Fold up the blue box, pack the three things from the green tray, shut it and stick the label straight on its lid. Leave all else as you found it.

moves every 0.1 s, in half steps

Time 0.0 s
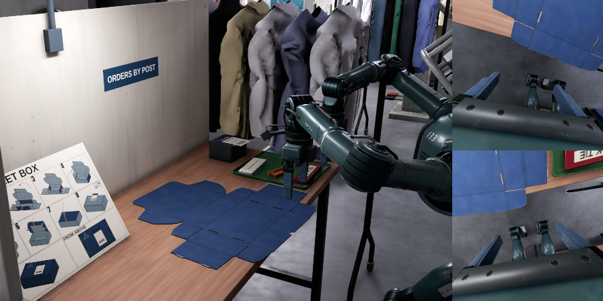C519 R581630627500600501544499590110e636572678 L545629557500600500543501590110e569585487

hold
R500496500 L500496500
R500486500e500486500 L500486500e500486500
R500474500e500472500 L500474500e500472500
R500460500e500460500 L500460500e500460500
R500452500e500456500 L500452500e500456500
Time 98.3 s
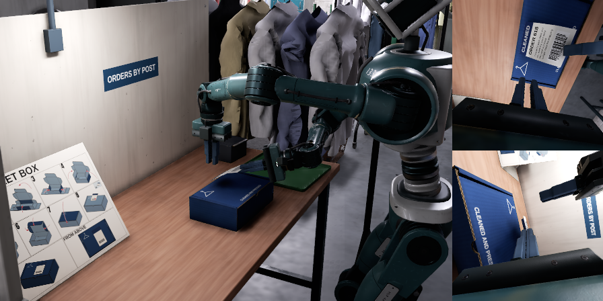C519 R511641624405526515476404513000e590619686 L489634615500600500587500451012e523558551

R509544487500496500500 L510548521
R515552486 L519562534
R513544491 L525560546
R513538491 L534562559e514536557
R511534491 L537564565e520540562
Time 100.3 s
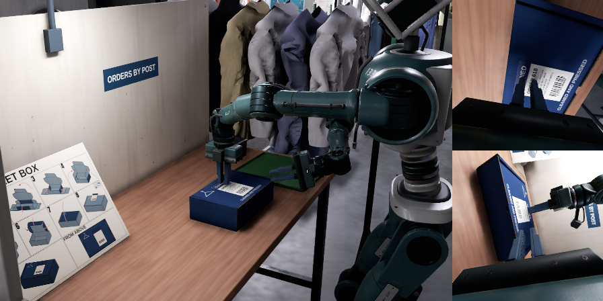C519 R536648630404526513476404514012e603623694 L498656630500600500587500451012e526573567

R557472573e557462571 L555492466
R557472573e561456568 L545514471
R556472573e565450566 L519526490
R556472575e573442563 L504524500
R553476569e572440555 L500506502
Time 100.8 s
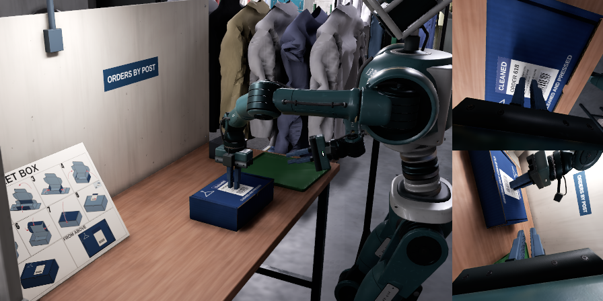C519 R552640649404526513476404513012e620611712 L506659625499600500587500451012e524570561

R532484543 L500492500
R510494517 L506478497
L530480483
L555494468
L547516471
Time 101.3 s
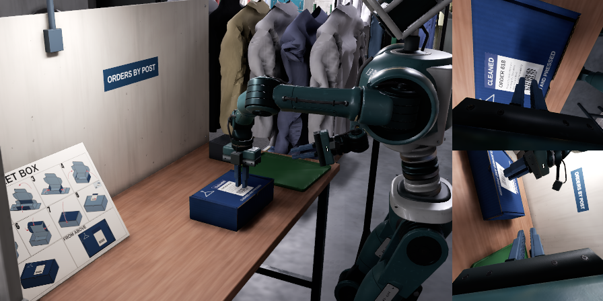C519 R554639653404526513476404513012e626605716 L513656622500600500587500451012e523566557

L519528488
R500502500 L502524500
hold
hold
hold
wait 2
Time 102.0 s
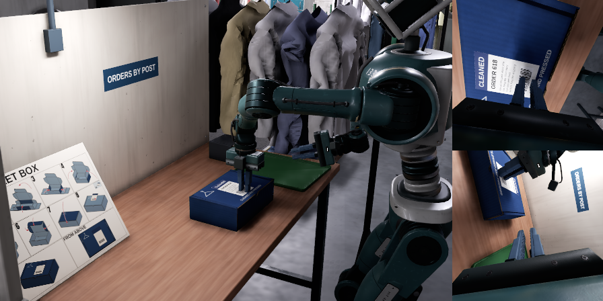C519 R555639653404526513476404513012e626605716 L514659621500600500587500451012e523568556

R498500500500500500540 L500470498e499476494
R498500500500500500540 L499434490500502500540e498452482
R500500500500500500540 L489426467500500500540e496448458
R502500500500500500540 L480446442500500500540e495458434
R500500500500500500539 L470462423500500500540e496470422
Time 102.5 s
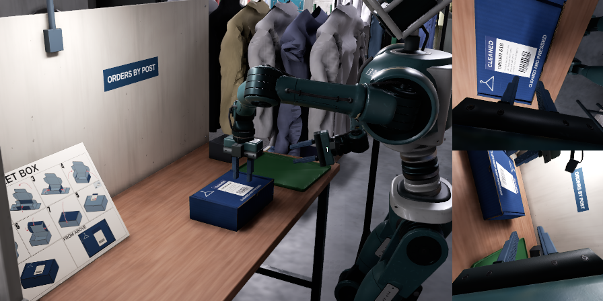C519 R554639653404526513476404513044e626605716 L512646612499600500587501451040e522559548

L467470415500500500535e500476416
L467474411e504480415
L467476411e508484419
L467476411e514484416
L467476411e518488418
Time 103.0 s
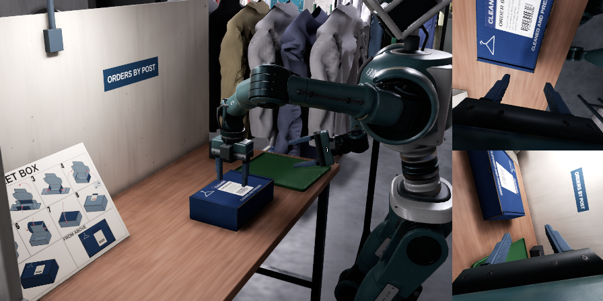C519 R554639653404526513476404513070e626605716 L503639589500600500587501451071e524553526

L467474411e521490424
L470476417e523490429
L481486446
hold
hold
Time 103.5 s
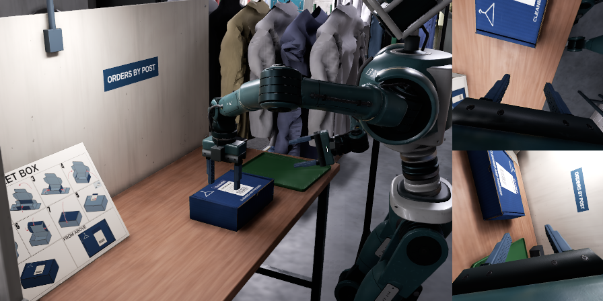C519 R554639653404526513476404513070e626605716 L498635575500600500587500451071e528552512

L500500502
hold
hold
hold
hold
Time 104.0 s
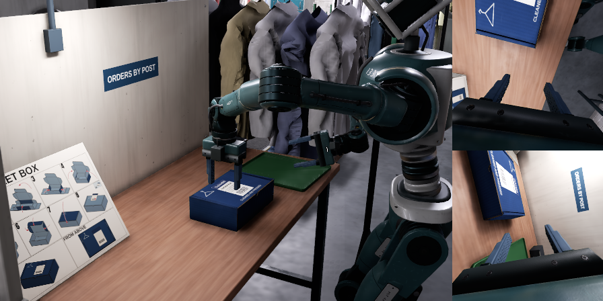C519 R554639653404526513476404513070e626605716 L498635575500600500587500451071e528552512

hold
hold
hold
hold
hold
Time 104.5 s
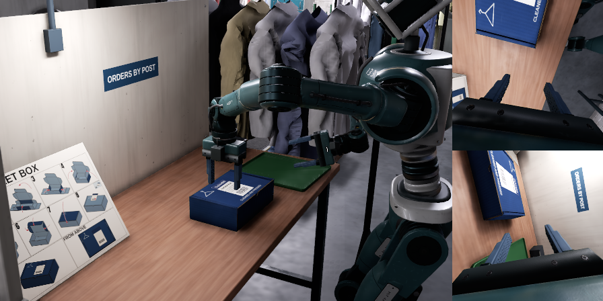C519 R554639653404526513476404513070e626605716 L498635575500600500587500451071e528552512

done
